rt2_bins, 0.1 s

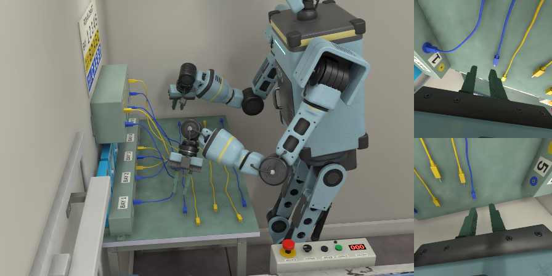R 469 -360 118, 22 -43 -87, 97 20 15, 26. L 483 243 71, 26 47 -84, -96 16 -21, 26. Base. Camera 489 1644 982, -6 -89 -46, -100 8 -2

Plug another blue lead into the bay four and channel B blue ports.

0 127 120 116 129 133 116 195 124 128 126 125 128 138 195 128 128 128
